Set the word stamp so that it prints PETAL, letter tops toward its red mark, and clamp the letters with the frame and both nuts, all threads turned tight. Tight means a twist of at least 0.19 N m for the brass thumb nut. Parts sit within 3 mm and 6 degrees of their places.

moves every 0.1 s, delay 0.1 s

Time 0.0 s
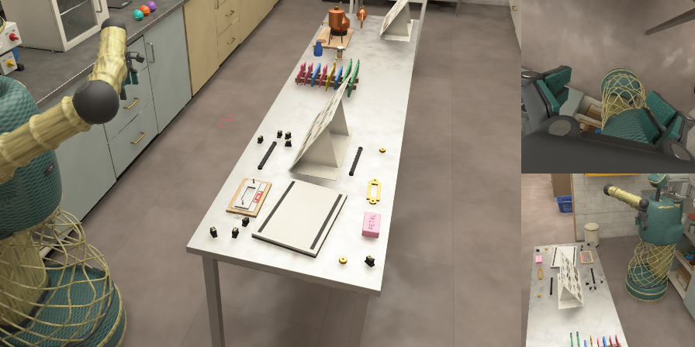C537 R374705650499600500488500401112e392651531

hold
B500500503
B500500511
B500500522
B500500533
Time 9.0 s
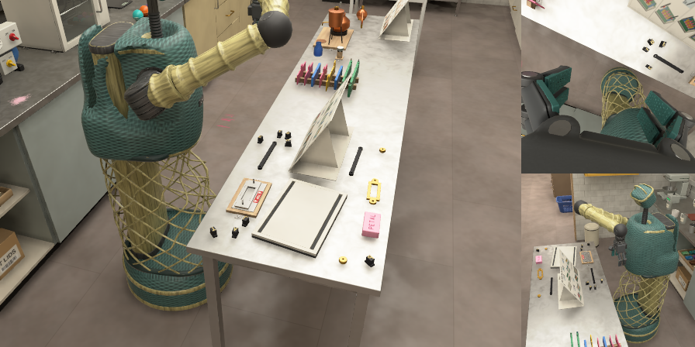C537 R497690748499600500484500401112e511639628

R500479500e500480500
R500480500e500481500
R500482500e501482500
R500481500e500480500
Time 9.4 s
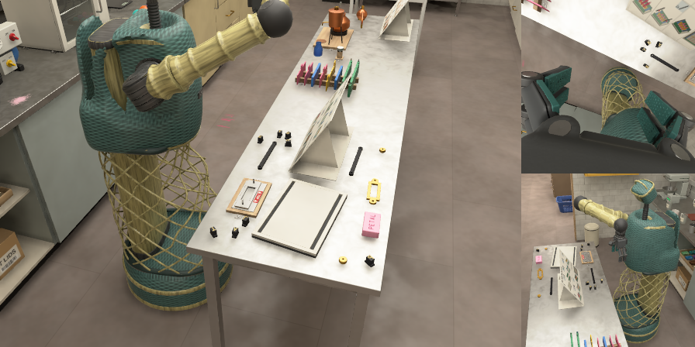C537 R498681748499600500484500401112e511630628

R500479500e500479500
R500479500e500479500
R500479501e500479500
R500480501e500480500
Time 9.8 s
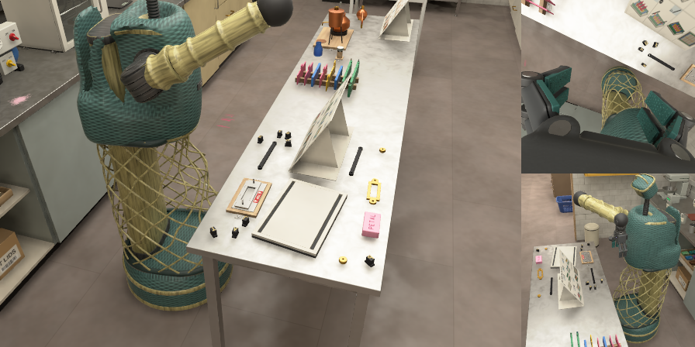C537 R498671748499600500484500401112e511619628

R499481500e500481500
R499480500e500481500
R500480500e500481500
R500481500e500481500
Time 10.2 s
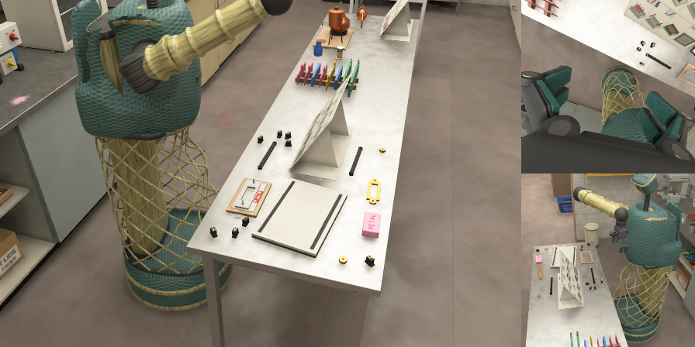C537 R498662748499600500484500401112e511610628

R500482500e500481500
R500484500e501482500
R500487500e502483500
R500492500e501489500
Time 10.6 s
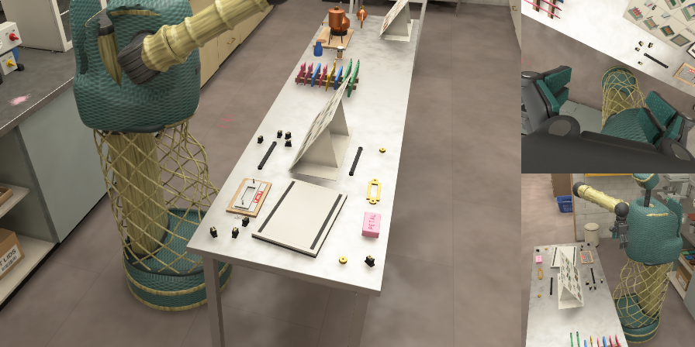C537 R498655748499600500484500401112e511602628

hold
hold
hold
hold
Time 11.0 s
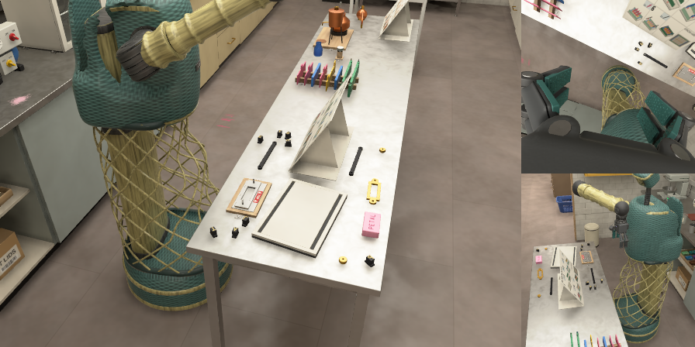C537 R498655748499600500484500401112e511602628

hold
R500502496500500500460
R500506489500501500460
R501511479500504500460
R503516469500509500460
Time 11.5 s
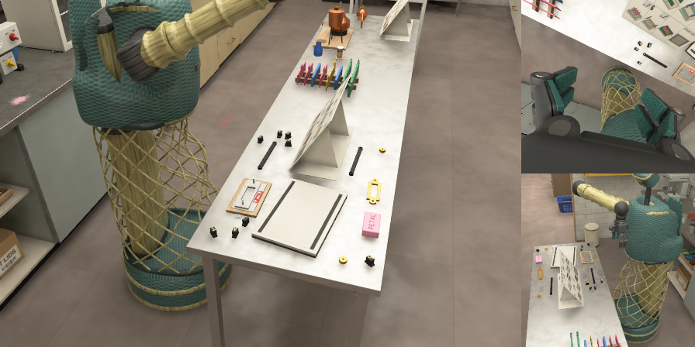C537 R498656746499600500484500401089e511602626

R503522460500518500468
R503525456500528500500
R503525454500534500500
R503525454500537500500
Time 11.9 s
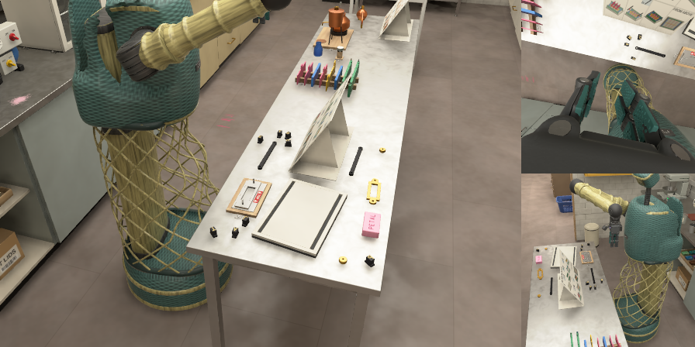C537 R499666729500600500458500409038e510603610

R503525454500539500500
R503525454500539501500
R503525454500539500500
R503525454500539500500
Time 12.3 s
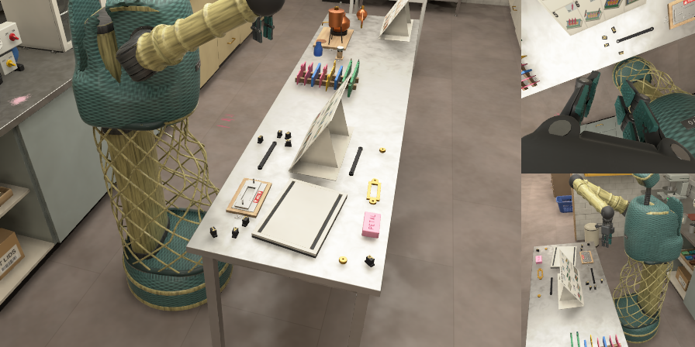C537 R500677709500600501415500447038e502601590

R503524454500539500500
R503524453500539500500
R503524453500539500500e477502462
R502523454500538500500
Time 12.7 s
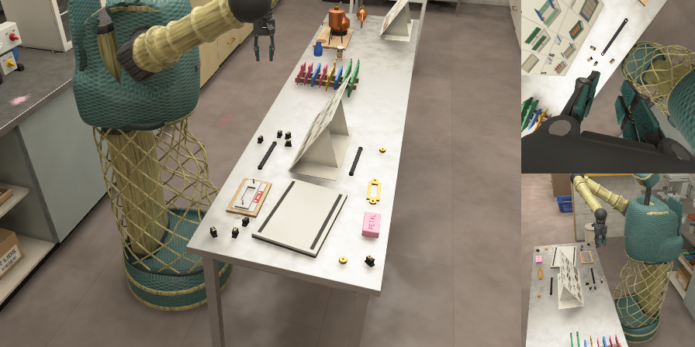C537 R502688688500600501400500505038e492599572

R502523453499538500500
R502522453499538500500
R502521453500539500500
R502521452500539500500
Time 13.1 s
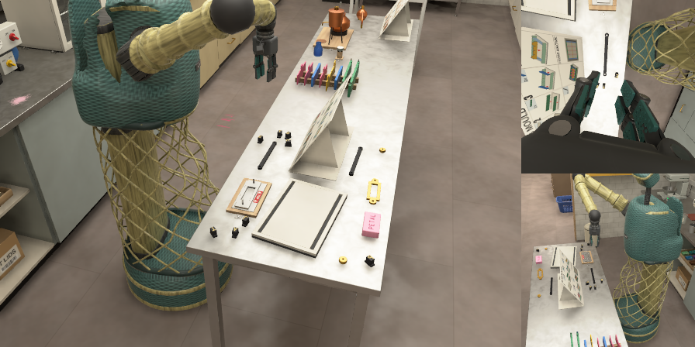C537 R503700665500600501424500565038e477602552

R500520451499539500500e470511466
R500519451499539500500
R500518451499539500500
R499517451499539500500
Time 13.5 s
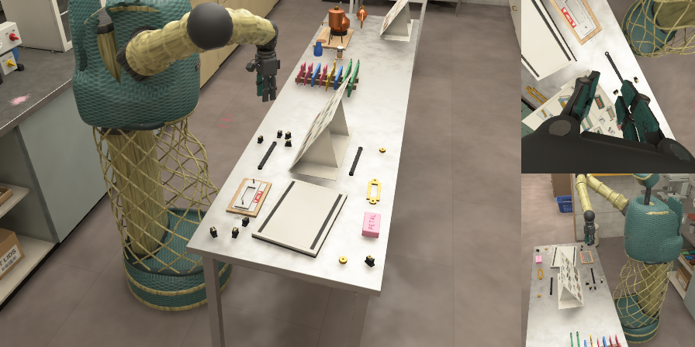C537 R503708646500600501467499594038e467606540

R498516450499539500500
R498516450499538500500e460519468
R496515449499539500500e457524468
R494514449499539499500
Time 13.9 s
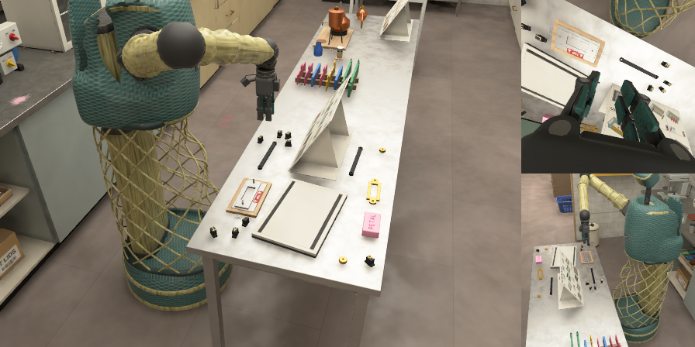C537 R502717622500600501533499595038e445616522

R491513449499539499500
R488513450499539500500
R486514451499539500500
R484514452499538500500
